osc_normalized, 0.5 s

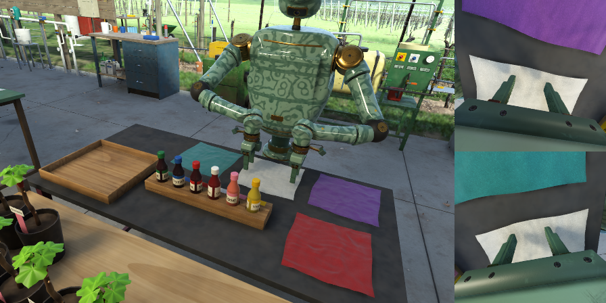R 346 -47 35, -1 0 -100, -100 -2 1, 58. L 339 158 33, -1 0 -100, 100 1 -1, 59. Base. Camera 1360 300 666, -80 -36 -48, -44 90 5

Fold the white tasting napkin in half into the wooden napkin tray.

[0.003, 0.005, -0.109, 0.000, 0.000, 0.000, -0.06, 0.005, 0.001, -0.111, 0.000, 0.000, 0.000, -0.08, 0.000, 0.000, 0.000]
